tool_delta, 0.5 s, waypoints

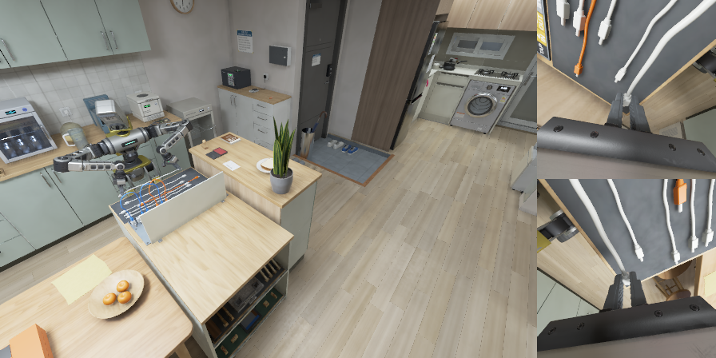R -1047 1077 1286, -16 96 -25, 57 -12 -81, 13. L -738 1078 1599, 35 92 18, -87 25 42, 13. Base. Camera 1151, 0 60 80, 100 0 0

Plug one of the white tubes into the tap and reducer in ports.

R533545470495545529487 L494446490510534442487 B500500500
